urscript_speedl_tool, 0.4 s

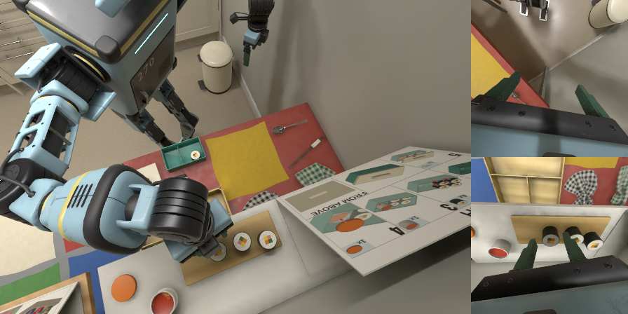R -32 520 -9, 14 97 -21, 81 0 59, 52. L 99 733 701, 0 100 -1, 45 1 89, 110. Base. Camera 964, 4 94 33, 100 -4 0

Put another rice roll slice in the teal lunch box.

speedl(in_tool([-0.053, 0.000, 0.037, 0.00, 0.00, 0.00]), a=5) # right
rq_move(135) # right
speedl(in_tool([0.000, 0.000, 0.000, 0.00, 0.00, 0.00]), a=5) # left
rq_move(0) # left
set_base([0.000, 0.000, 0.000])
